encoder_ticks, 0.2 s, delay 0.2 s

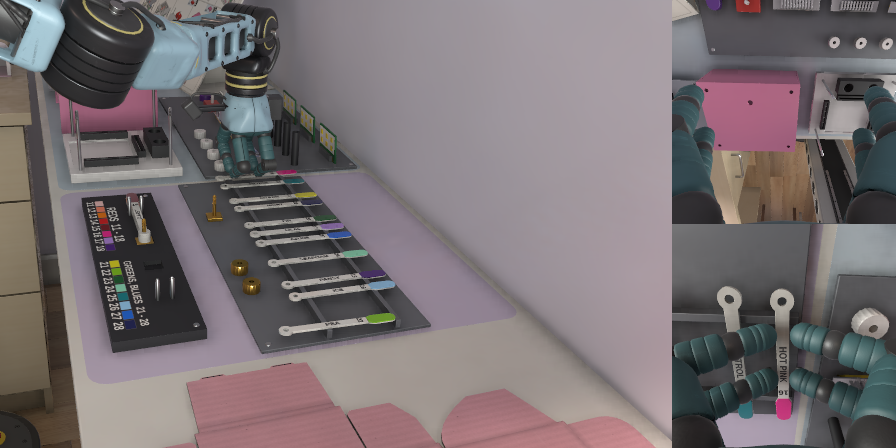R joints 63 11 -72 64 61 -89 -43, 541 -55 790, 0 -1 -100, -3 100 -1, 7, tips 19 -12 109, 19 12 109, -19 12 109, -19 -12 109. L joints 106 51 -94 94 -79 97 -47, 498 247 1023, 0 0 -100, 0 -100 0, 112, tips 19 66 131, 19 -66 131, -19 -66 131, -19 66 131. Torso joints 663. Base. Camera 243 -1046 1216, 38 82 -43, 92 -38 8
2763,2179,1230,2772,2738,1040,1554,7,19,-12,109,19,12,109,-19,12,109,-19,-12,109,3253,2632,973,3120,1144,3154,1516,112,19,66,131,19,-66,131,-19,-66,131,-19,66,131,663,0,0,2048

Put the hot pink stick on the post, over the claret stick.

2759,2174,1228,2759,2734,1050,1548,0,19,-8,110,19,7,109,-19,7,108,-19,-7,108,3253,2630,973,3117,1144,3154,1514,112,19,66,131,19,-66,131,-19,-66,131,-19,66,131,662,0,0,2048
